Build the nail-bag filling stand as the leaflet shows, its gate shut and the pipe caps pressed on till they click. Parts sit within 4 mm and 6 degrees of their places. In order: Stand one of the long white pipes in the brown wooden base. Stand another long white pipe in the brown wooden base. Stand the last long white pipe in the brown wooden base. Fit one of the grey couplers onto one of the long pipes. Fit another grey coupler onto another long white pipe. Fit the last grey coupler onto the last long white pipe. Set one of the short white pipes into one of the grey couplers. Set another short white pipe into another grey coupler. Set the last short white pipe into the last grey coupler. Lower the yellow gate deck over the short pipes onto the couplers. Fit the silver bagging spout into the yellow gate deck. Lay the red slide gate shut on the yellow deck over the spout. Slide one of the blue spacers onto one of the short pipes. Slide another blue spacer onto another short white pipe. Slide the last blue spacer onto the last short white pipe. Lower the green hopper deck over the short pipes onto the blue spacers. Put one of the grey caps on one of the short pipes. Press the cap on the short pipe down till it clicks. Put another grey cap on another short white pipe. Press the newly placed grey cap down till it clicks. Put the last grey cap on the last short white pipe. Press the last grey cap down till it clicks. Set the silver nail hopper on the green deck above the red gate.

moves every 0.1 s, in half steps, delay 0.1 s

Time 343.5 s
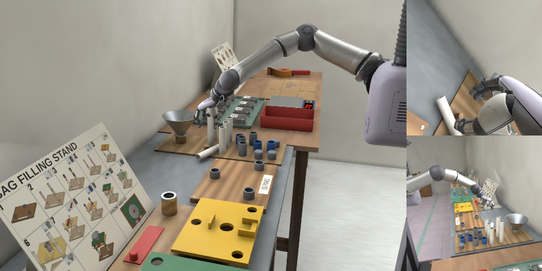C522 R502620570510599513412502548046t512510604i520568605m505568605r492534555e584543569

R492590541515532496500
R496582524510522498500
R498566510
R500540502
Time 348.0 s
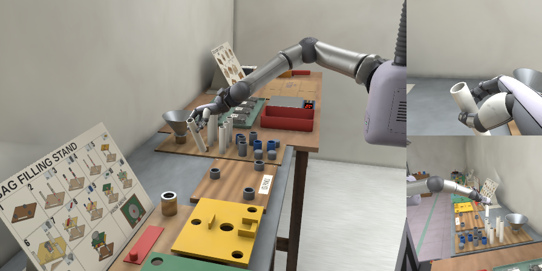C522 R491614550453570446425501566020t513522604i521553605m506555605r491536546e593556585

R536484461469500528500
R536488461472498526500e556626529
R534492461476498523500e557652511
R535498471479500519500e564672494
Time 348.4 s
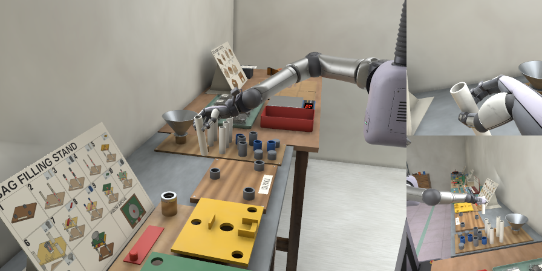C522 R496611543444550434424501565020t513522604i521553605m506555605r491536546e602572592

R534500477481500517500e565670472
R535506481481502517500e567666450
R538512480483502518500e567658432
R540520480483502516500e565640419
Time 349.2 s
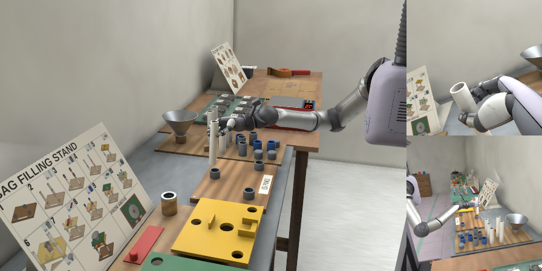C522 R508614534437526427424500565020t513522604i521553605m506555605r491536546e621619577

hold
hold
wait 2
R501500496
hold
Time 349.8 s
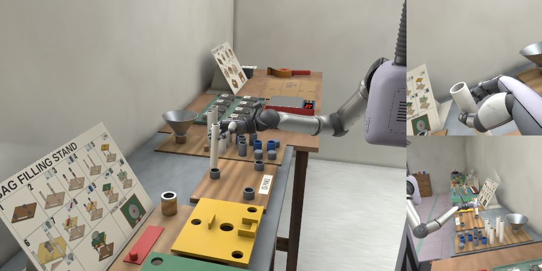C522 R508615533437526427425500566020t513522604i521553605m506555605r491536546e622621575

hold
R498500498
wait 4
R504500501
R506500503
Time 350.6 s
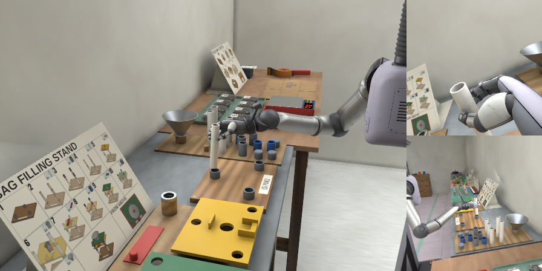C522 R508616533437526427424500566020t513522604i521553605m506555605r491536546e622622574

R507502505
R508502503
R504504501t503519494i498490497
R502506498
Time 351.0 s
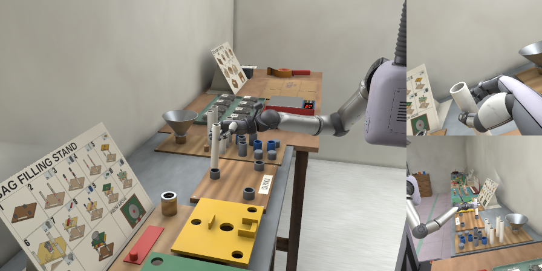C522 R509616534437526427425500566020t513522604i521553605m506555605r491536546e623621575

R500508498
R500512498
R500512498
R500512498
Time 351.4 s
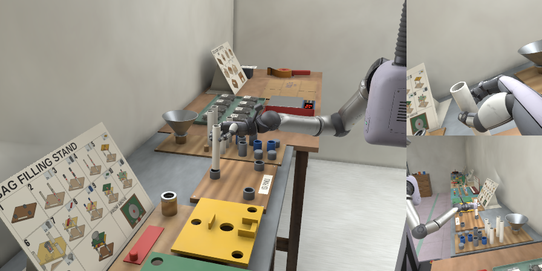C522 R509617534437526427425500566020t514522604i520554605m506555605r491536546e624622575

R499512496502500498500
R497512495
R497512493505500495500
R500498498500500500500
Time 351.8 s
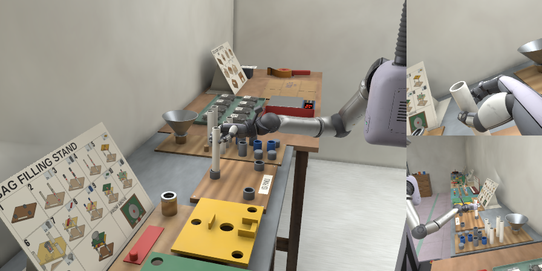C522 R509619534437526427424500566020t514522604i520554606m506555605r491536546e624622574

hold
hold
Rt500518494m499491497
R500500498
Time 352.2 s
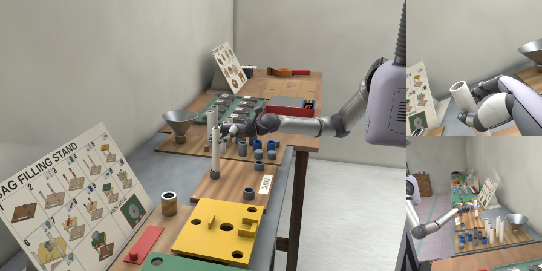C522 R509619534437526427424500566019t514522604i520554606m506555605r491536546e624622574

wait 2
R500492498
R500482498
R500474498
R498470498
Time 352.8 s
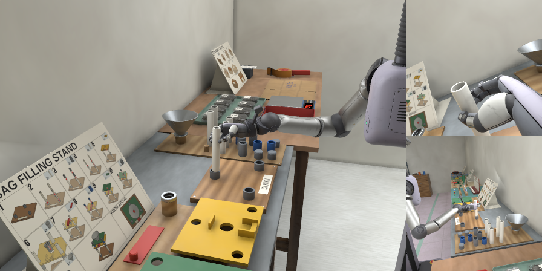C522 R509618534437526427424500566019t513522604i520553606m505555605r491536546e624622575

R500478498
R500486498
hold
hold
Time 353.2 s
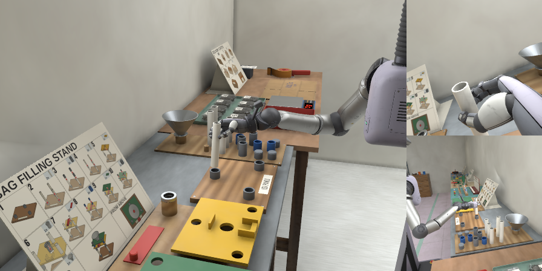C522 R509615534437526427424500566019t513522604i520553606m505555605r491536546e623621575

Rt500518495
hold
R500500498502500500500
R498502498504500499500
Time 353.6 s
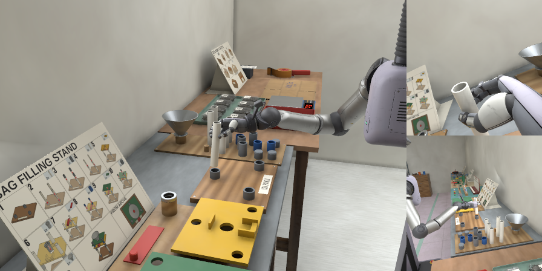C522 R509614534437526427424500566019t512522604i520553605m505555605r491536546e623621576

R498504498507500497500
R498504500509500495500
R498504500509500495500
hold
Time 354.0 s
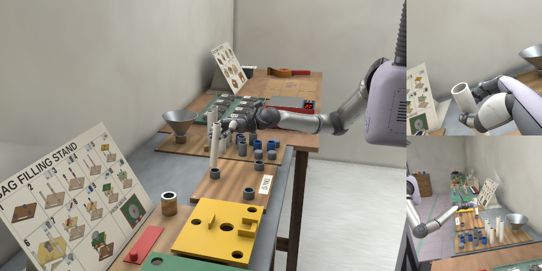C522 R509615534437529428424499565019t512521604i520553605m505555605r491536546e622620576

R500502498
R500504498t502519494
R500508498
R500512498
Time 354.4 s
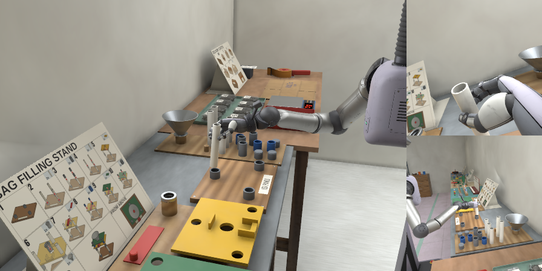C522 R509616535438532429424498565019t512521604i520553605m505555605r491536546e622620576

R501514496
R501514496
R501512496
R499512496502500498500
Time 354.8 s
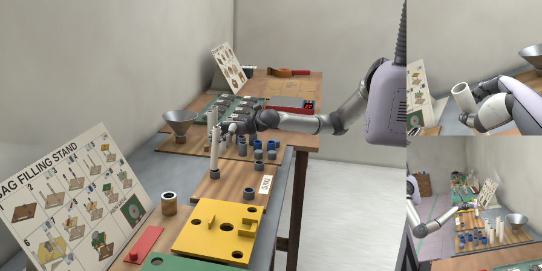C522 R509618534438532429424499565019t512522604i520553605m505555605r491536546e623621576

R499512496
R499514494505500497500e500508490
R500498500500500500500e502500502
R500498502
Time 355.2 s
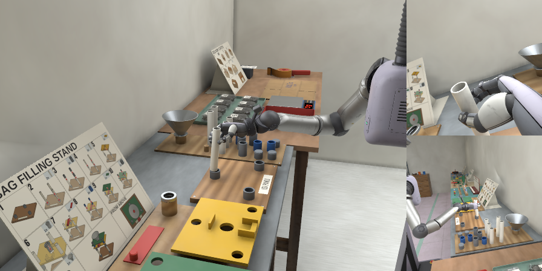C522 R509619534438532429424498565019t513522604i520553605m505555605r491536546e623621575

hold
hold
hold
hold
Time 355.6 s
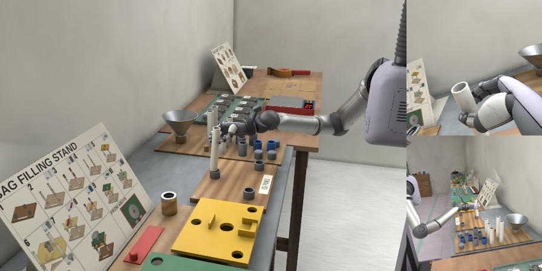C522 R509619534438532429424498565019t513522604i520553605m505555605r491536546e623621575

R500492500502500498500
R500482500
R500474498
R500472498500500500500
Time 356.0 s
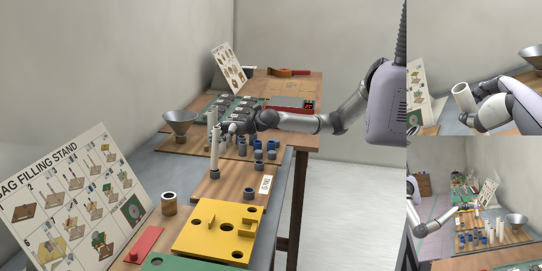C522 R509618535438533429424498565019t512522604i520553605m505555605r491536546e622620576

R501480496
R500488498
hold
hold
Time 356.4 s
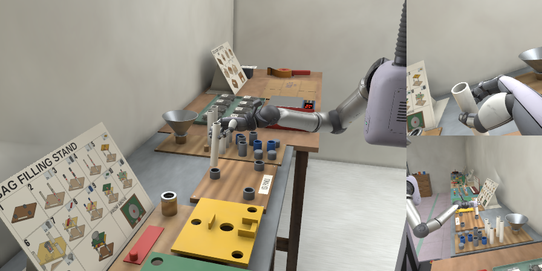C522 R509615535438533429424498565019t512522604i520553605m505555605r491536546e621620577

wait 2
R501502496
R503508494500500498500
R503512492
R503512494
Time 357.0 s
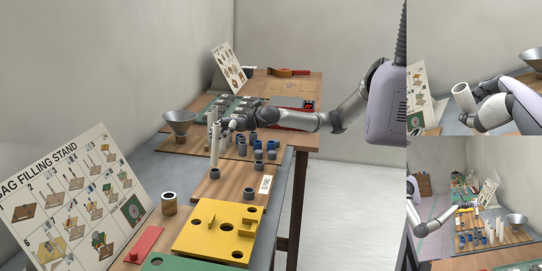C522 R509615534438533429424499565019t512522604i520553605m505555605r491536546e622620577

R501512496
R500512498
R500512498
R500512498t503519494
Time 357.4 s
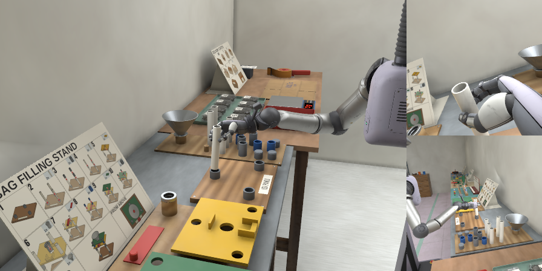C522 R509617534438533429424499565019t512522604i520553605m505555605r491536546e622620576

R499512496502500498500
R497512495503500496500
R497512495503500494500
R494512497503500494500
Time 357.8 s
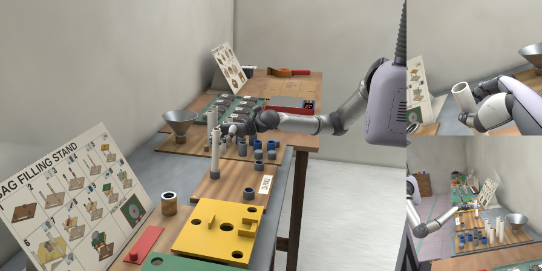C522 R509620534439535429424499565019t513522604i520553605m505555605r491536546e622621576

R494512497501500494500
R494510497501500494500
R497510495
R498512498
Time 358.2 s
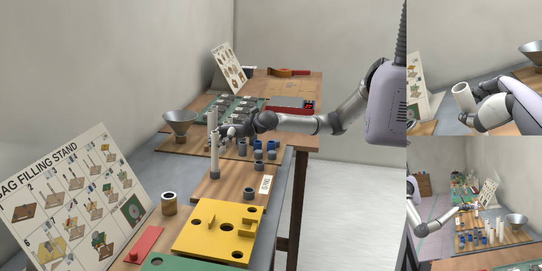C522 R508622534440537429424501565019t513522604i520553605m505555605r491536546e621620575

R500512498
R500512498
R500512498
R500512498
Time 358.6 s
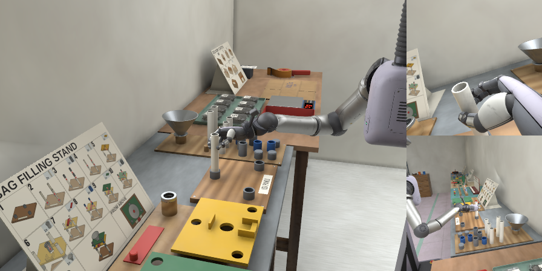C522 R508624534440538429424502565019t513522604i520553605m505555605r491536546e621621575

R500510498
hold
hold
hold
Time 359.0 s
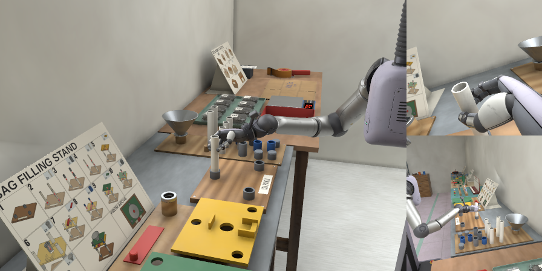C522 R508626534440538429424502565019t513522604i520553605m505555605r491536546e621621575

R502498498t501512497i499494498m500495498
Rt500502500i500499500m500499500
R502496500t500499500i500501500m500501500
R504494503t500498500i500502500m500502500
R512482512t500497500i500504500m500504500
R523468524502500500500t500495500i500508500m500506500r500499501
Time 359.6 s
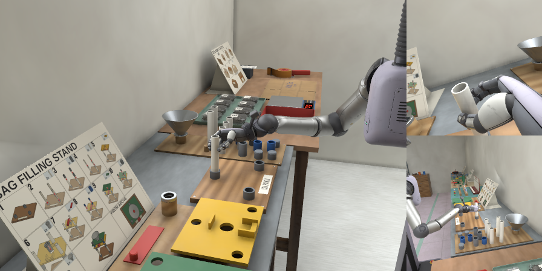C522 R508625534440538429424502565024t513519605i520555606m505557606r491536546e622621575

R532448539507498497500t500490500i500512500m500511500r500499504e520442566
R536434552511496494500t500493500r501498506e518404592
R531430563520494487500t500496500r501499506e510370605
R523436570529492482500r500499505e504358592
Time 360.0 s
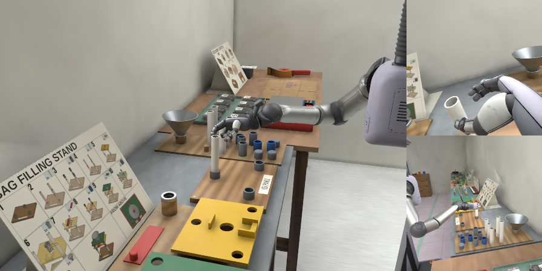C522 R513617541442542430424501564043t513511605i520567606m505567606r491534551e624614584

R512446577536490477500r500500503e497366570
R503452582540490476500
R495458584540490476500r500500501
R491460584540488476500
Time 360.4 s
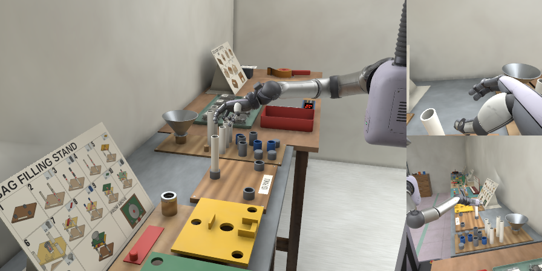C522 R515609555451562438420498560045t512510605i520568606m505568606r492534555e624592597

R487464583538488476500
R485468583538488476500
R483470582538488476500
R481474582540488476500
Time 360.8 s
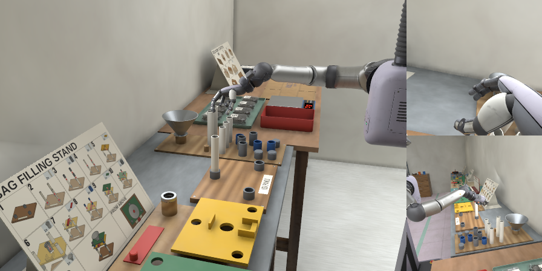C522 R514604570465580451416496554045t513510605i520568606m505568606r491534555e621582599

R481476582540488476500e455478489
R479480582540488476500
R479484582540488476500
R479490584540488476500
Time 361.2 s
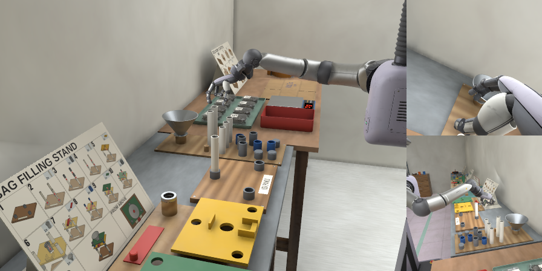C522 R511600584480593469412497547045t513510605i520568606m505568606r491534555e614578597

R479498584540488476500
R479508582540490478500
R480528574535492481500
R484548562529492484500e465510478
